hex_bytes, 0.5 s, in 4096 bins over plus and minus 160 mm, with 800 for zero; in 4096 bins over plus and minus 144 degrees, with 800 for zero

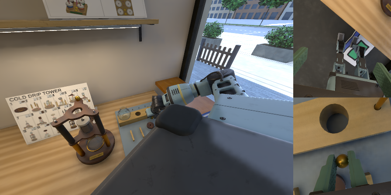R 40 585 519, -13 93 35, 94 0 35, 20. L -323 166 -24, 0 100 0, 64 0 77, 110. Base. Head -50 38. Camera 635, 0 62 79, 100 0 0

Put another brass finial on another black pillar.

90853230E8158017C4E66800800800800800800000800800800800800
